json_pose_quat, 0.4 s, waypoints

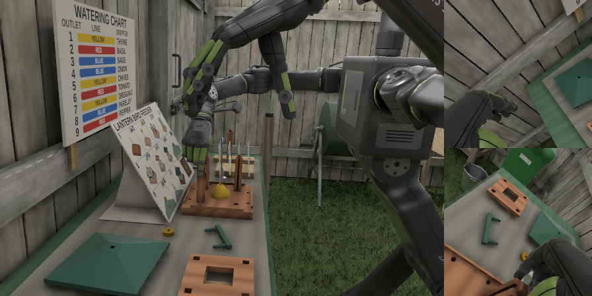R 500 50 956, 1 1 -100, 1 100 1, 20, tips 15 22 124, 15 71 126, 6 43 74, -10 40 66, -21 39 59. L 389 544 1209, 0 0 -100, -100 0 0, 96, tips 15 12 123, 21 -106 124, 4 -106 125, -13 -107 122, -28 -104 102. Base. Camera 382 971 1271, 7 -96 -26, -100 -8 4
{"right": {"position": [0.500, 0.050, 0.956], "rotation": [0.006, 0.003, 1.000, 0.003], "gripper": 0.020, "thumb": [0.015, 0.022, 0.124], "index": [0.015, 0.071, 0.126], "middle": [0.006, 0.043, 0.074], "ring": [-0.010, 0.040, 0.066], "little": [-0.021, 0.039, 0.059]}, "left": {"position": [0.389, 0.544, 1.209], "rotation": [0.001, 0.707, -0.707, 0.000], "gripper": 0.096, "thumb": [0.015, 0.012, 0.123], "index": [0.021, -0.106, 0.124], "middle": [0.004, -0.106, 0.125], "ring": [-0.013, -0.107, 0.122], "little": [-0.028, -0.104, 0.102]}, "base": [0.000, 0.000, 0.000]}

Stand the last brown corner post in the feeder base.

{"right": {"position": [0.497, 0.025, 1.021], "rotation": [0.006, 0.051, 0.999, 0.002], "gripper": 0.021, "thumb": [0.015, 0.021, 0.124], "index": [0.015, 0.072, 0.126]}, "base": [0.000, 0.001, 0.000]}
